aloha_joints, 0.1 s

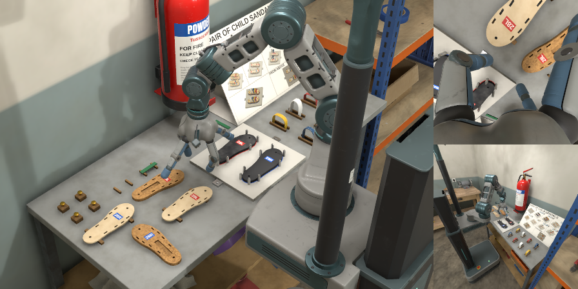R joints 64 -93 28 112 -1 40 34, 454 30 79, 0 1 -100, 100 -9 0, 70, tips 0 -44 158, 124 0 138, 0 44 158, -124 0 138. Torso joints 591. Base. Camera -504 1022 1263, 52 -58 -63, -74 -67 0
[1.118, -1.618, 0.491, 1.955, -0.012, 0.693, 0.596, 0.43, 0.000, -0.044, 0.158, 0.124, 0.000, 0.138, 0.000, 0.044, 0.158, -0.124, 0.000, 0.138, 0.591, 0.000, 0.000, 0.000]

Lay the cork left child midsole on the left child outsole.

[1.004, -1.565, 0.597, 1.792, -0.013, 0.751, 0.703, 0.43, 0.000, -0.044, 0.158, 0.124, 0.000, 0.139, 0.000, 0.045, 0.158, -0.123, 0.000, 0.138, 0.592, 0.000, 0.000, 0.000]
